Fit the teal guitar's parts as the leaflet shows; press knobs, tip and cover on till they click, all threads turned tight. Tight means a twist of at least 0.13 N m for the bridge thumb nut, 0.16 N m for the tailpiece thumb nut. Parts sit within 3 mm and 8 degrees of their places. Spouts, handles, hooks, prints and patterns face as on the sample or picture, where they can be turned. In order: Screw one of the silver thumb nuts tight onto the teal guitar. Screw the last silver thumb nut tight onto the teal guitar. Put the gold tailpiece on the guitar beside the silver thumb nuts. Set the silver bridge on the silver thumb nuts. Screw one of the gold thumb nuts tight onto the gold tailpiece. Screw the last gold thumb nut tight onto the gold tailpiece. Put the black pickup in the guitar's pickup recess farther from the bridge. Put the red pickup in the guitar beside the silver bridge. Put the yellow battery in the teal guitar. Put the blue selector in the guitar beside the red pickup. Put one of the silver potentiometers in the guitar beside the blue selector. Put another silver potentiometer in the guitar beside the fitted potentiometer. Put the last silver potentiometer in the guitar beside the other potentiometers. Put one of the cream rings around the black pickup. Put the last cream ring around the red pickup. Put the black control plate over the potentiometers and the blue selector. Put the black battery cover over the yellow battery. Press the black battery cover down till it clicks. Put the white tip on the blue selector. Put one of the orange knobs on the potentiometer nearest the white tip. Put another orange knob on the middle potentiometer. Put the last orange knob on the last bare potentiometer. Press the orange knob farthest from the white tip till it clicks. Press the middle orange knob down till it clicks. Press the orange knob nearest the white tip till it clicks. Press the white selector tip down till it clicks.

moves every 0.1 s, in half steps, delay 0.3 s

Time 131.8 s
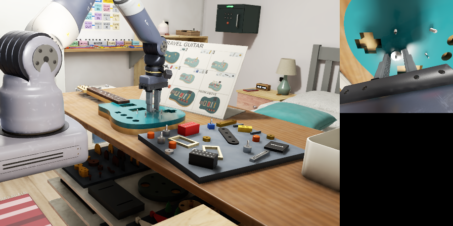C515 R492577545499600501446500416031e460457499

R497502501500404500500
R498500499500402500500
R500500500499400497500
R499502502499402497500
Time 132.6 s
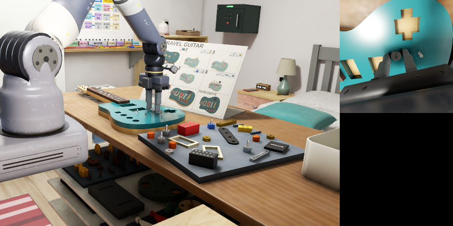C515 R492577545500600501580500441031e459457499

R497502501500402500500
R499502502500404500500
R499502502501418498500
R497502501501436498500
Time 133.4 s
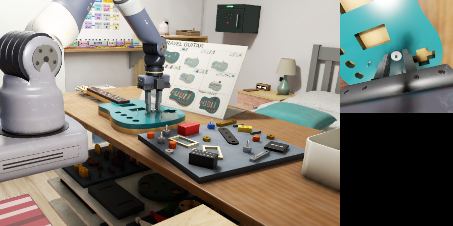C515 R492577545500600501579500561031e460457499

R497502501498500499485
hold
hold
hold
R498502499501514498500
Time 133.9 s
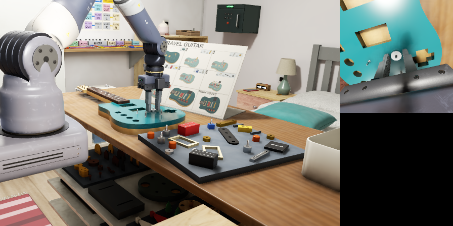C515 R492577545499600500578500563027e460457499

R498502499501536498492
R498502499500558500500
R498502499500578500500
R498502499500586500500
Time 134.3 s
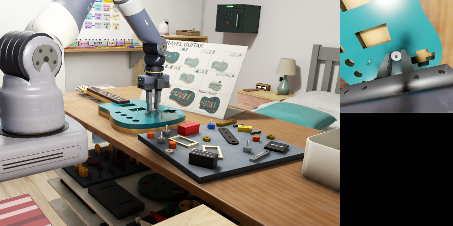C515 R492577545500600500580500560023e459457499

R497502501500590500500
R497502501500594500500
R497502501500594500500
R499502502502584501500
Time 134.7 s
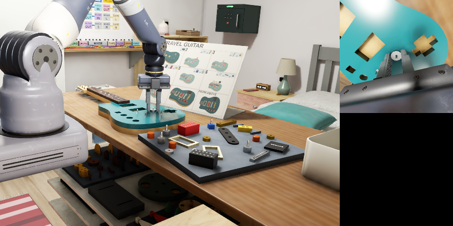C515 R492577545500600500599500512024e460457499

R499502502502572501500
R499502502500550500500
hold
hold
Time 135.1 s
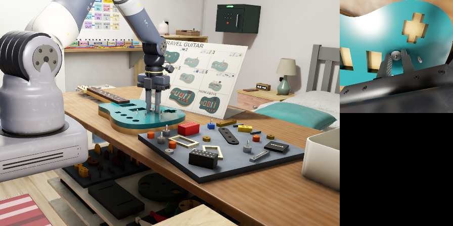C515 R492577545500600500585500448024e460457499

R498502499500502500500
hold
R497502501500502500515
hold
hold
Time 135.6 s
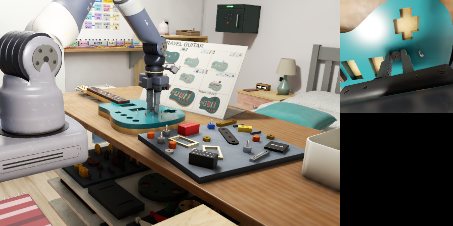C515 R492577545500600500572501431023e460457499

hold
R497494501
R497482501
R500468487500496500500
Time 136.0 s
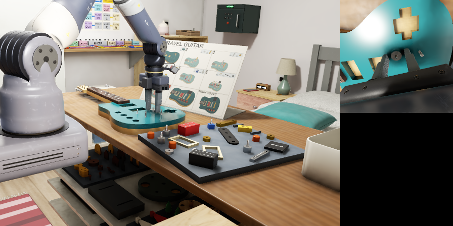C515 R492577545499600500572501430038e460457499

R505454464498488499500
R510456437498478499500
R512472414500468500500
R515488400500464500500
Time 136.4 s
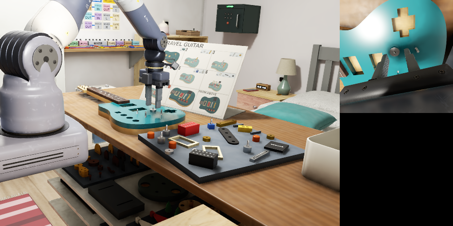C515 R492572543499600500573501432038e459455497

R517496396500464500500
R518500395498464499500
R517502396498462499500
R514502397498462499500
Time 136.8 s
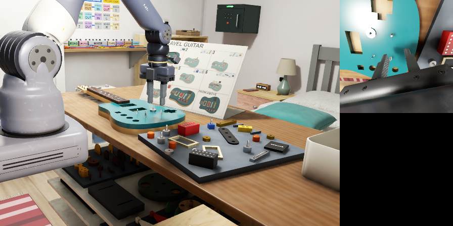C515 R496566523499600501587501451038e457446484

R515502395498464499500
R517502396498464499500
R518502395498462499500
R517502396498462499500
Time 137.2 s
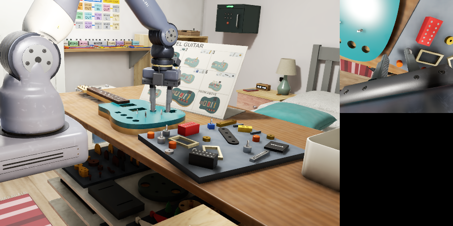C515 R500566500500600501597501478038e458441472

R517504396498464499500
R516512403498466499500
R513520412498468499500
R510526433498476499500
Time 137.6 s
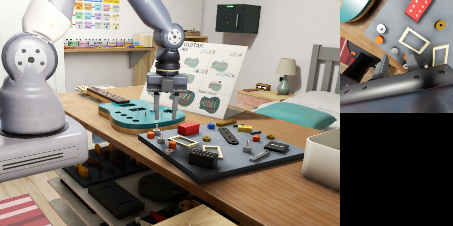C515 R504566477500600501600500506038e458439461

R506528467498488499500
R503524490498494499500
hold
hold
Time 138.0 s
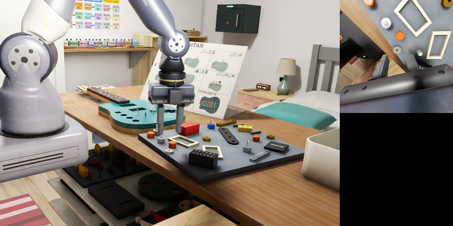C515 R507570460500600501597500526038e462439453

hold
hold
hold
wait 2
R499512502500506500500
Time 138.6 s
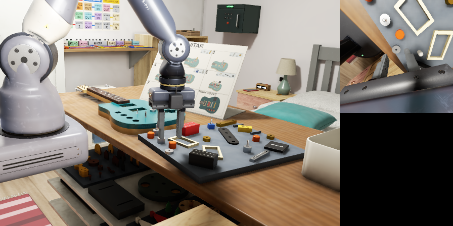C515 R508572459500600500596500528038e465441453

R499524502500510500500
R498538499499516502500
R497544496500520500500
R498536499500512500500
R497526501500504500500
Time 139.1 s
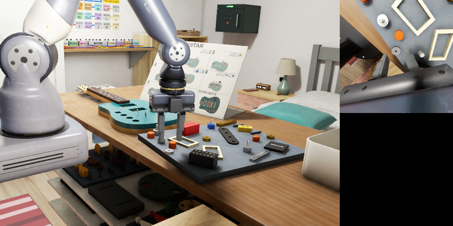C515 R508575459500600500597500522038e467442453

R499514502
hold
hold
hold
